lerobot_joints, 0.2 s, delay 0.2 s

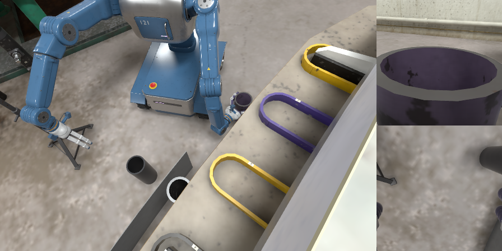R joints 114 5 50 -2 -63 -89, 687 -274 427, 0 0 -100, 8 100 0, 126, tips 0 -75 146, 12 74 147, -12 74 147. L joints 58 11 53 141 88 83, 173 445 166, -87 50 -1, 50 87 0, 107, tips 0 63 145, 12 -61 147, -12 -61 147. Torso joints 221. Camera 899 436 1259, -41 -23 -88, -25 96 -13
{"right_j1.pos": 113.9, "right_j2.pos": 5.1, "right_j3.pos": 49.5, "right_j4.pos": -2.3, "right_j5.pos": -63.2, "right_j6.pos": -88.9, "right_grip.pos": 100, "right_thumb_x.pos": 0.0, "right_thumb_y.pos": -74.9, "right_thumb_z.pos": 145.6, "right_index_x.pos": 11.5, "right_index_y.pos": 73.6, "right_index_z.pos": 146.7, "right_middle_x.pos": -11.5, "right_middle_y.pos": 73.6, "right_middle_z.pos": 146.7, "left_j1.pos": 57.8, "left_j2.pos": 11.0, "left_j3.pos": 53.5, "left_j4.pos": 141.1, "left_j5.pos": 88.3, "left_j6.pos": 83.0, "left_grip.pos": 85, "left_thumb_x.pos": 0.0, "left_thumb_y.pos": 63.0, "left_thumb_z.pos": 145.2, "left_index_x.pos": 11.5, "left_index_y.pos": -60.8, "left_index_z.pos": 146.7, "left_middle_x.pos": -11.5, "left_middle_y.pos": -60.8, "left_middle_z.pos": 146.7, "t1.pos": 220.9}

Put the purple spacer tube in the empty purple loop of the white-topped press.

{"right_j1.pos": 113.8, "right_j2.pos": 5.1, "right_j3.pos": 49.5, "right_j4.pos": -2.3, "right_j5.pos": -63.2, "right_j6.pos": -88.9, "right_grip.pos": 100, "right_thumb_x.pos": 0.0, "right_thumb_y.pos": -74.9, "right_thumb_z.pos": 145.6, "right_index_x.pos": 11.5, "right_index_y.pos": 73.6, "right_index_z.pos": 146.8, "right_middle_x.pos": -11.5, "right_middle_y.pos": 73.6, "right_middle_z.pos": 146.8, "left_j1.pos": 57.7, "left_j2.pos": 11.0, "left_j3.pos": 53.4, "left_j4.pos": 141.1, "left_j5.pos": 88.3, "left_j6.pos": 83.0, "left_grip.pos": 75, "left_thumb_x.pos": 0.0, "left_thumb_y.pos": 57.7, "left_thumb_z.pos": 145.3, "left_index_x.pos": 11.5, "left_index_y.pos": -52.8, "left_index_z.pos": 146.7, "left_middle_x.pos": -11.5, "left_middle_y.pos": -52.8, "left_middle_z.pos": 146.7, "t1.pos": 220.9}
